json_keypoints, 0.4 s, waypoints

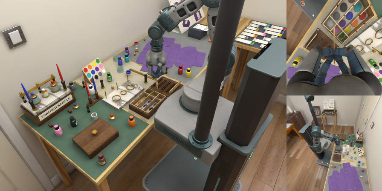R 355 -61 890, 6 -2 -100, 100 8 5, 3, tips 0 -11 156, 11 0 156, 0 11 156, -11 0 156. Base. Camera -266 662 1595, 53 -53 -67, -73 -68 -3
{"arm": {"points": [348.2, -58.4, 1010.2, 343.5, -61.9, 889.8, 366.3, -60.1, 891.0], "thumb": [0.0, -10.7, 155.7], "index": [11.1, 0.0, 156.1], "middle": [0.0, 11.2, 156.0], "ring": [-10.5, 0.0, 156.3]}, "base": [0.0, 0.0, 0.000]}

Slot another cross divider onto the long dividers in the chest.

{"arm": {"points": [335.4, -1.2, 1008.4, 336.7, -7.4, 888.1, 354.0, 2.6, 889.5], "thumb": [0.0, 8.3, 143.6], "index": [-19.0, 0.0, 133.3], "middle": [0.0, -19.3, 133.0], "ring": [20.3, 0.0, 133.5]}}
